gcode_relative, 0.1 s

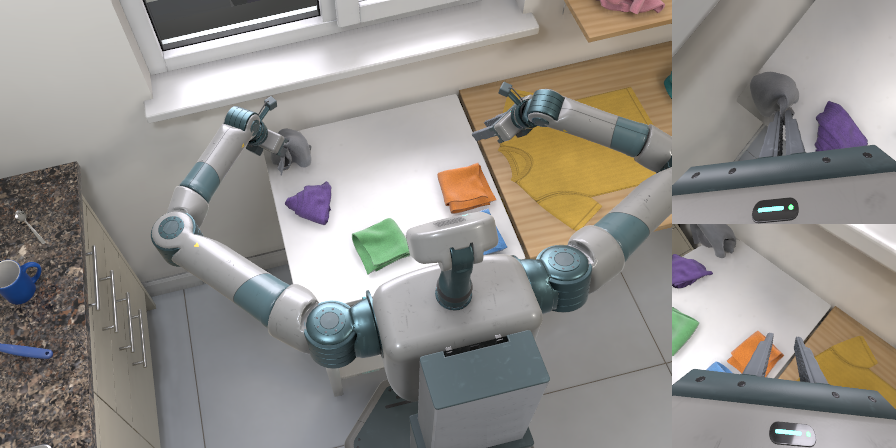R 612 -272 970, 50 33 -80, 54 -84 0, 40. L 751 258 899, 29 -28 -91, -70 -72 0, 6. Base. Camera -530 254 2536, 52 -5 -85, -22 -97 -8

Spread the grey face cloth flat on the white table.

T1 G91 G1 X0.0 Y1.1 Z0.1 A0.5 B-0.7 C1.7 S39.6
T2 G91 G1 X0.9 Y-8.2 Z14.3 A0.0 B0.0 C0.5 S4.4
